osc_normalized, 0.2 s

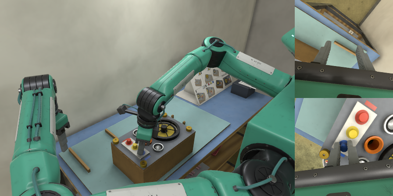R 450 232 154, 13 11 -99, 64 -77 0, 16. L 602 464 222, 0 -1 -100, 92 40 0, 56. Base. Camera 15 618 716, 62 -59 -51, -69 -72 0

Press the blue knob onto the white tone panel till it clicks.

[0.000, 0.001, -0.057, 0.000, 0.000, 0.000, 1.00, 0.000, 0.000, 0.000, 0.000, 0.000, 0.000, -0.02, 0.000, 0.000, 0.000]
